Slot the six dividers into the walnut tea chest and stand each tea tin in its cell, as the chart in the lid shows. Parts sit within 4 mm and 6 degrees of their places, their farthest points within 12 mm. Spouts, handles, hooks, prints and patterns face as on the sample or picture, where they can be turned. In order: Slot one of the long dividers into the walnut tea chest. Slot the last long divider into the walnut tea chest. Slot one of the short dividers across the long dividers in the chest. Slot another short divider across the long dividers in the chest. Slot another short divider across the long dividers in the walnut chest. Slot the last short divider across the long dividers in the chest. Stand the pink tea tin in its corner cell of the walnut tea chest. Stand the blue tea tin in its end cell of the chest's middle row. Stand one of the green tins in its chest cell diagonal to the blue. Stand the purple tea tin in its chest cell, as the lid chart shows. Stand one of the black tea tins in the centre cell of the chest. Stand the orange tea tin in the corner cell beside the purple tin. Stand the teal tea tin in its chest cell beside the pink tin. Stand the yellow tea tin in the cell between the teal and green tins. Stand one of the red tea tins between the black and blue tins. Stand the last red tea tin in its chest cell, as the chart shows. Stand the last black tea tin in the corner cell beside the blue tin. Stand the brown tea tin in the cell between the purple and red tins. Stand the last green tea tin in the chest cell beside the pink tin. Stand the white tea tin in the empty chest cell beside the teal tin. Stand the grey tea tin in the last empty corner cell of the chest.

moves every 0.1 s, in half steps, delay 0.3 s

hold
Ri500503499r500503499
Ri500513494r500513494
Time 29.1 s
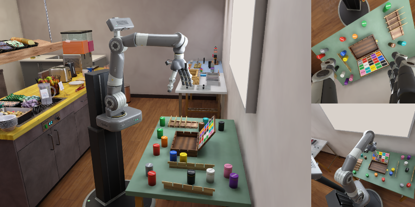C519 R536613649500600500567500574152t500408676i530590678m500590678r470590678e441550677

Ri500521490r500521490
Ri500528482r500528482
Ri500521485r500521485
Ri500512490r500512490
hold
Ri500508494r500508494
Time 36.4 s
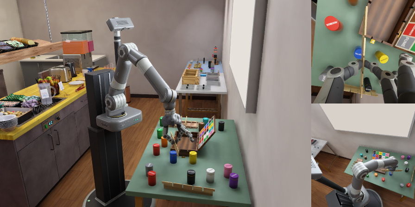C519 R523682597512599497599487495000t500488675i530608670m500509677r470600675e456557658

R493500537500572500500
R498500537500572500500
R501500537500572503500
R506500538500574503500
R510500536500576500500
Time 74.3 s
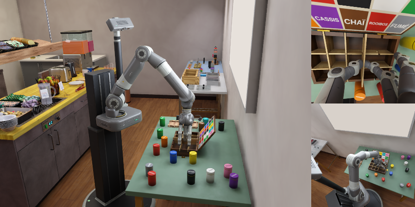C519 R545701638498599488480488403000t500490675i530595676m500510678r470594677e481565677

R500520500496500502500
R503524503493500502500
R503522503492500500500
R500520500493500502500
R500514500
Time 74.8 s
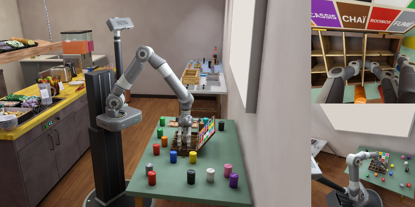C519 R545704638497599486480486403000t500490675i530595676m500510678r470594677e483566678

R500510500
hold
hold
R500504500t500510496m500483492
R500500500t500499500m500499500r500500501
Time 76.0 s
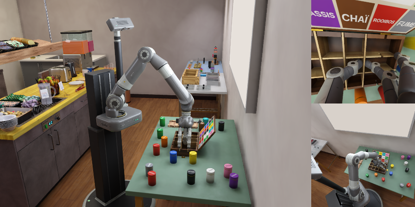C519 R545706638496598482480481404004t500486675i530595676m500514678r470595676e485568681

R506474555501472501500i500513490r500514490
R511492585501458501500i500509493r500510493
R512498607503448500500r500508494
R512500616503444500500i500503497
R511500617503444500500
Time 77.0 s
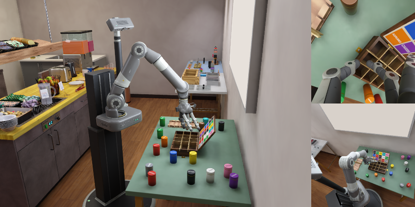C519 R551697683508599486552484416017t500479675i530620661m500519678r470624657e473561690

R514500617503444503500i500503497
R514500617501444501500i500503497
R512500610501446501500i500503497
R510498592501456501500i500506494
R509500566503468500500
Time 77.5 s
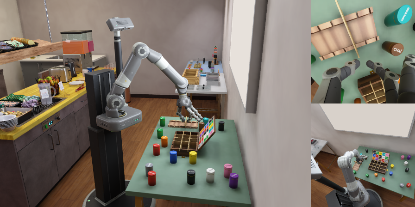C519 R555697715512599493588487455017t500479675i530618663m500519678r470624657e476563696

R504508537503482500500
R500516514501492501500
R500512503
hold
hold
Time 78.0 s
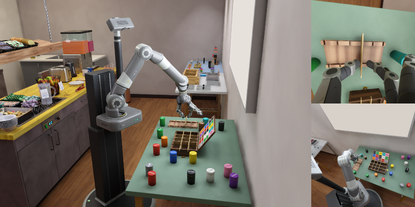C519 R556698731512599497597488480017t500479675i530619662m500519678r470624657e480566699

hold
hold
R501520499t500504501m500494500
R501538499501502499500
R500538500t500504500
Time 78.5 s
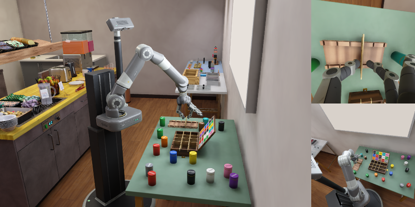C519 R556699731512599498597488480017t500479675i530619662m500519678r470624657e480566699

R500526500t500506500m500494500
R499512499t500506500m500494500
Rm500494500
Rt500506500m500495500
R499494499t500505498i500505495m500492496
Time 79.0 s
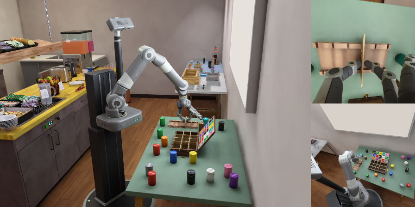C519 R557707731512599498597488479003t500485676i530619662m500511679r470624657e484569701

R500472497499498499500t500512494i500502498m500480490r500497503
R500446492499496499500t500519489i500498501m500469481r500493506
R495428470499488501500t500521489i500495504m500468481r500491508
R491426442499476501500t500521489i500495504m500467481r500492507
R487448411499464501500i500497502r500492506
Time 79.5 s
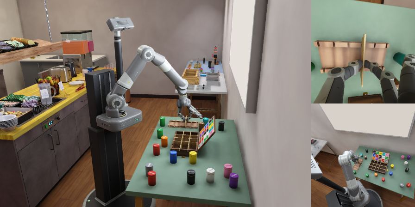C519 R557700730513599498597487481000t500488676i530616664m500509678r470622659e481567699

R485476390497454500500i500497502r500492505
R485496382496450502500r500494504
R485500382496450502500i500497502r500493504
R483500380496450499500i500497502r500492505
R483500377496450499500
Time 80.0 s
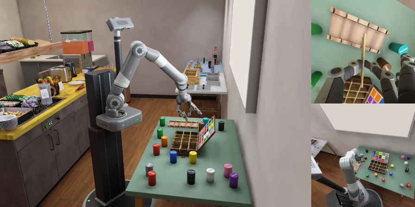C519 R553689706513599500598487517000t500488675i530609669m500509678r470609669e470559684

R483500380496450499500r500494503
R485500382496448499500
R483500380496448499500
R483500380496450499500r500497501
R485502379496450499500
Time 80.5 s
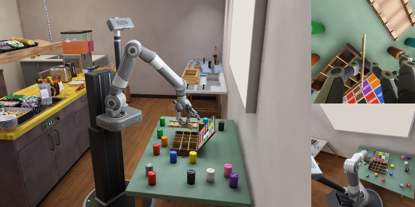C519 R549689673514599503578487561000t500488675i530607671m500509678r470600674e464557671

R483502380497450497500r500496502e494510451
R483500383499450499500e494512448
R485500387497452497500e497514445
R488502410497462497500
R491504437499472499500
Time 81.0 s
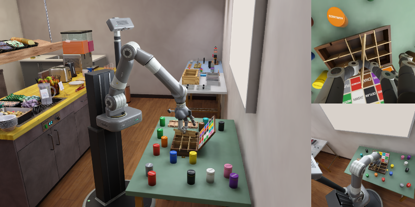C519 R544689640513599508541487590000t500488675i530606671m500509678r470596676e461559656

R495512468499484499500
R500518489
R500514500
hold
hold
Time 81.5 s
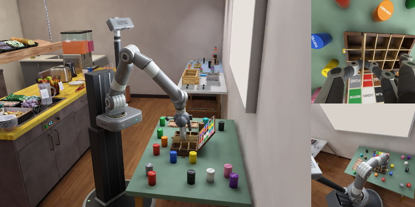C519 R542691625513599510519488597000t500488675i530606671m500509678r470595676e461562647

hold
R501502499500498497500
R500508497503498494500
R499522499501498493500
R496530502500500492500
R493522502
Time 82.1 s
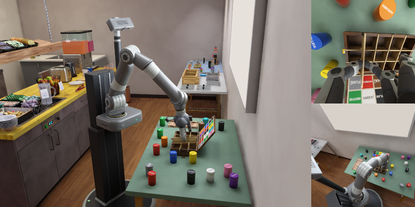C519 R542693625514599510519488597000t500488675i530606671m500509678r470595676e461562647

R492510500500500500500
R497508500502500510500
R503512500503500517500
R507514498504500523500
R508514497504500523500
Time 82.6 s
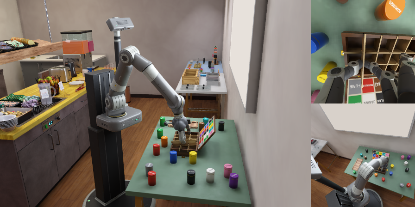C519 R541698625518598510518486597000t500488675i530606671m500509678r470595676e461563644

R507510498503500514500
R504506498
R500508500
R500516500
R500522500501500499500
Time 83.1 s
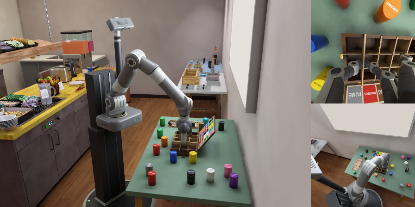C519 R542701625501599514520486597000t500488675i530606671m500509678r470595676e470569641

R499524499506500497500
R499524499507500498500
R499522499506500500500
R500514500
hold
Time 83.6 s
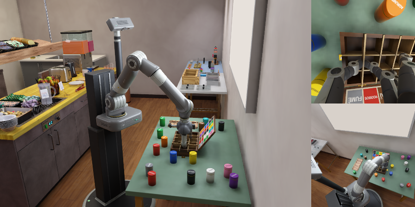C519 R543705625503599516520484597000t500489675i530606671m500509678r470595676e472572638

hold
R500504500t500510496m500482492
R500500500t500499500m500499500r500499500
Rt500498500m500501500r500501500
R500500500t500497500m500502500r500501500
R500498500t500497499m500503499
R500490500t500492500i500505496m500508499r500505497
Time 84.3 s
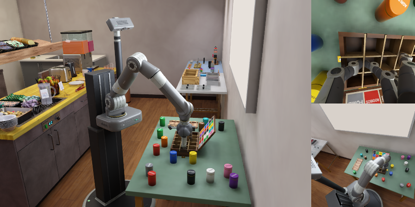C519 R543706625503598518520482596000t500488675i530606671m500510678r470596676e472572637

R500462500t500484500i500510493m500518499r500515491
R497436494t500477501i500514489m500523500r500521487
R488432475500502497500t500480500i500512491m500520500r500520487
R480448448500504494500t500486500r500514490
R467472412498510493500m500506500r500507494
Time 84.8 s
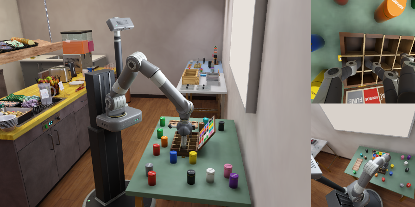C519 R543703624503598518520482596014t500480675i530610669m500518678r470601674e470571638

R464492387498512493500i500505496r500505496
R470500379498514490500i500504496r500503497
R485502384497514489500i500503497
R499500395494514489500i500503497r500502498
R514500406494516489500i500504496
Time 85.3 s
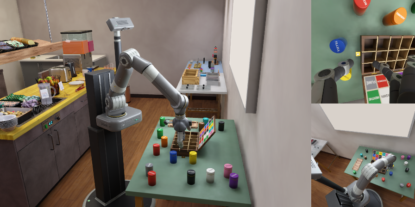C519 R535691603510598516526482595054t500460676i530622660m500538678r470624658e459568634

R533500418494516489500
R547500429494514489500
R565500443494514489500i500503497e532532481
R580500452494514489500
R598502463491516489500
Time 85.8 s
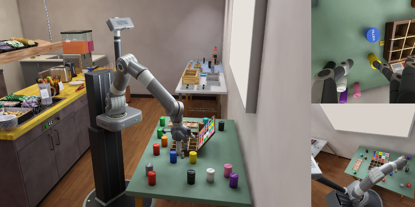C519 R538691578521597511536482591055t500460676i530621660m500538678r470623659e459573626

R611502472491516489500i500503497
R623500486491514489500
R623500494493512490500
R598500501494508492500i500503497
R565498503496506493500
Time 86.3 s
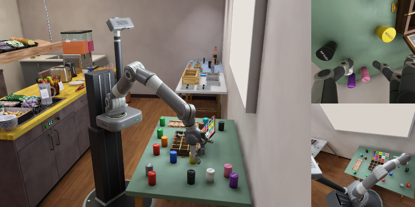C519 R564692565532595501548483586055t500460676i530620661m500538678r470623659e474587621

R531496505i500503497
R510498504i500503497
Ri500503497
Ri500503497
B501500500
